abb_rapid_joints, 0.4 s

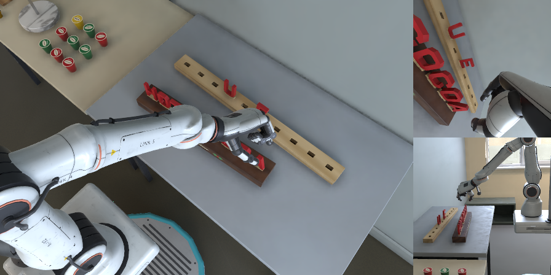R joints 4 -1 135 -107 28 60, 570 -163 163, 9 -64 -76, 100 8 5, 32, tips 21 29 176, 21 103 178, 9 62 100, -14 57 87, -31 56 79. Torso joints 530. Base. Camera 193 -308 1035, 31 30 -90, 66 -75 -2
MoveAbsJ [4.3,-1.4,135.2,-107.2,28.5,59.9], vmax, fine, tool0;
g_MoveTo 32.4;
Set_thumb [21.3,28.9,176.3];
Set_index [21.4,103.0,178.1];
Set_middle [9.3,62.2,99.7];
Set_ring [-14.0,56.7,87.5];
Set_little [-30.8,56.2,79.4];
Set_torso [530.0];
Set_base [0.0,0.0,0.0];

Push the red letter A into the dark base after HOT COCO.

MoveAbsJ [4.3,-7.2,131.4,-85.9,28.8,36.4], vmax, fine, tool0;
g_MoveTo 44.7;
Set_thumb [21.3,20.9,176.3];
Set_index [21.5,112.2,178.0];
Set_middle [9.0,61.6,105.3];
Set_ring [-14.1,57.0,94.0];
Set_little [-29.8,56.2,81.4];
Set_base [0.1,-0.1,0.0];
